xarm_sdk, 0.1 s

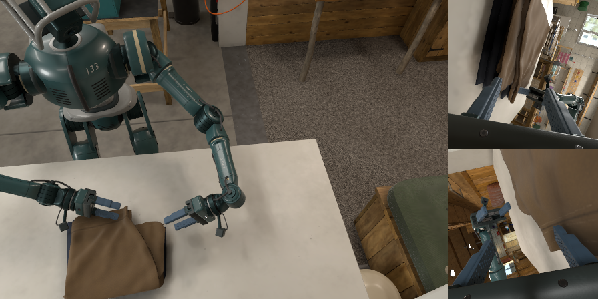R 483 23 92, 39 86 -32, -14 -29 -95, 84. L 581 193 103, 0 -94 -35, 0 -35 94, 60. Base. Camera 1024 226 1086, -55 17 -82, 29 96 0
right.set_servo_cartesian([483.1, 22.9, 91.7, -108.8, 0.4, -24.5])
right.set_gripper_position(647)
left.set_servo_cartesian([581.4, 193.1, 103.2, 110.4, 0.2, 0.1])
left.set_gripper_position(465)
base.move(0.0, 0.0, 0.0)

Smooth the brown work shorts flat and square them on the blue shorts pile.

right.set_servo_cartesian([482.1, 23.3, 112.8, -108.8, 0.8, -24.5])
right.set_gripper_position(693)
left.set_servo_cartesian([581.0, 202.4, 111.3, 110.4, 0.2, 0.1])
left.set_gripper_position(526)
base.move(0.0, 0.1, 0.0)
